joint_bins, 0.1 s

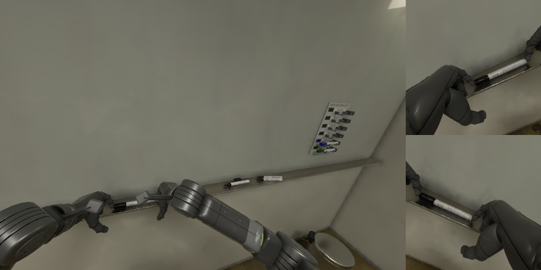R joints 73 21 -52 106 28 -82 64, 612 -12 812, 18 30 -94, 98 1 20, 39, tips 15 9 124, 18 83 126, 6 44 74, -10 40 66, -21 39 59. L joints 62 35 -35 114 35 -81 52, 607 146 813, 20 -28 -94, -98 -4 -20, 39, tips 15 -9 124, 18 -83 125, 6 -43 74, -10 -40 66, -21 -39 60. Torso joints 124. Base. Head -17 6. Camera 225 -26 1232, 89 -29 -35, -28 -96 8

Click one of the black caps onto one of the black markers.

128 129 129 129 128 128 128 103 128 128 128 128 128 128 128 128 128 128 128 128 128 128 128 127 129 129 128 129 129 127 104 128 128 128 128 128 128 128 128 128 128 128 128 128 128 128 128 128 128 128 128 128
